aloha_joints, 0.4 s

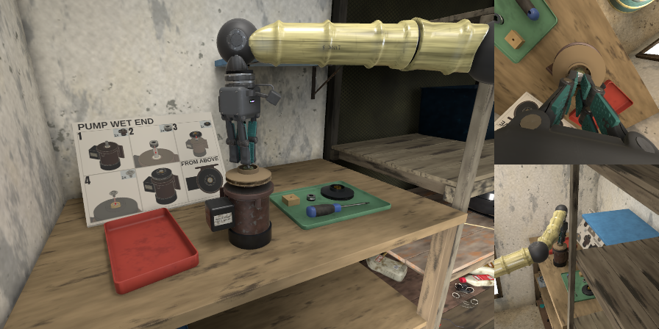R joints 108 19 81 71 107 93 -150, 875 -1 208, 0 0 -100, -37 93 0, 9. Torso joints 528. Camera 392 317 365, 79 -54 -30, -57 -82 -3
[1.884, 0.327, 1.417, 1.245, 1.871, 1.621, -2.620, 0.08, 0.528]

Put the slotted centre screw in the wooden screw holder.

[1.892, 0.331, 1.418, 1.253, 1.870, 1.621, -2.615, 0.00, 0.528]
